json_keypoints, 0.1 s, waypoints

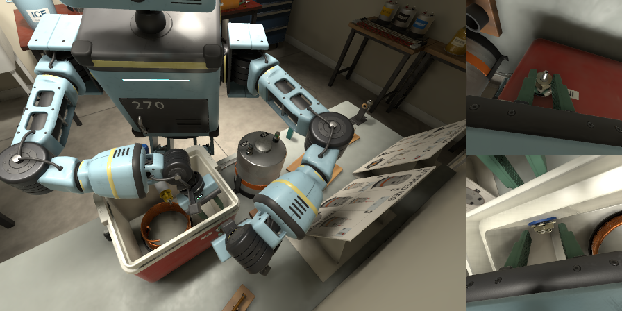R 389 147 903, 18 44 -88, 45 -83 -32, 45. L 453 182 902, -49 -16 -86, 48 -87 -11, 25. Base. Camera 703 146 1542, -64 9 -76, 7 100 6
{"right": {"points": [367.1, 94.9, 1008.3, 374.1, 174.5, 913.1, 403.2, 119.9, 892.0]}, "left": {"points": [511.1, 201.3, 1004.9, 463.4, 162.8, 899.3, 441.8, 201.9, 904.4]}, "base": [0.0, 0.0, 0.000]}

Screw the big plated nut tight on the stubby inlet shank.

{"right": {"points": [377.9, 74.9, 997.9, 380.7, 162.4, 913.4, 396.3, 131.9, 892.0]}, "left": {"points": [484.8, 248.9, 997.5, 459.3, 171.1, 908.4, 444.4, 196.6, 896.1]}, "base": [0.0, -0.2, 0.000]}
